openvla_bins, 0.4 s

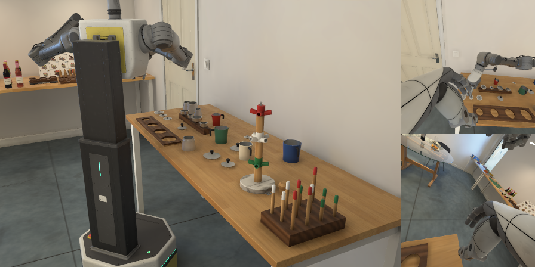R -420 -380 2473, 1 95 32, -97 -7 22, 55, tips 13 15 134, 25 86 135, 7 86 135, -11 43 71. L -626 -558 2368, 43 88 -20, -74 22 -63, 56, tips 13 -15 134, 25 -87 135, 7 -87 136, -11 -44 71. Base. Camera 731, -1 -95 -33

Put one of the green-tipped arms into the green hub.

127 128 128 128 128 128 134 128 128 128 128 128 128 128 128 128 128 128 128 127 128 128 128 128 128 139 128 128 128 128 128 128 128 128 128 128 128 128 76 71 82
